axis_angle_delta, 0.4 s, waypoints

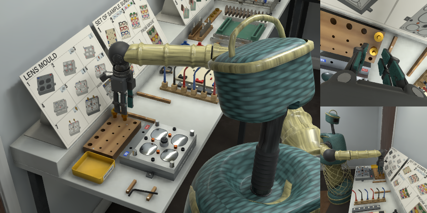R 899 -47 101, 0 0 -100, 61 -79 0, 38. Base. Camera -404 477 1115, 72 -37 -59, -47 -88 -1

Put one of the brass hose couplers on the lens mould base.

position: 0.0 0.0 -2.8; rotation: 0.13 0.26 0.96 0.3
base: 0.0 0.0 0.0
